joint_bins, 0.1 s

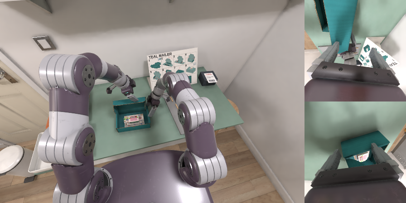R joints -3 53 36 53 32 53 -109, 491 -73 66, -21 41 -89, -98 -3 21, 94. L joints -15 33 5 102 36 27 -105, 515 10 254, 24 -33 -91, 97 5 24, 94. Torso joints 756. Base. Head -10 54. Camera 13 -13 842, 57 -10 -81, -17 -98 0

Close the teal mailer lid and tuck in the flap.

128 128 128 128 128 128 128 255 126 127 129 130 124 126 132 255 128 128 128 128 128 128
